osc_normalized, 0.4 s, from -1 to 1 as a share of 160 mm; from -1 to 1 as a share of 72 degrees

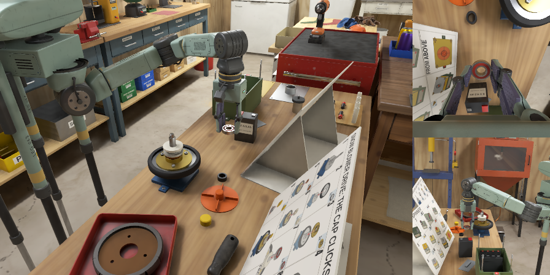R 742 -5 119, 0 0 -100, -97 23 0, 39. Base. Camera 856 -794 570, -20 83 -53, 98 22 -2

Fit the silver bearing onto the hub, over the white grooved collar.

[-0.368, -0.345, 0.255, 0.000, 0.000, 0.000, 0.50, 0.000, 0.000, 0.000]
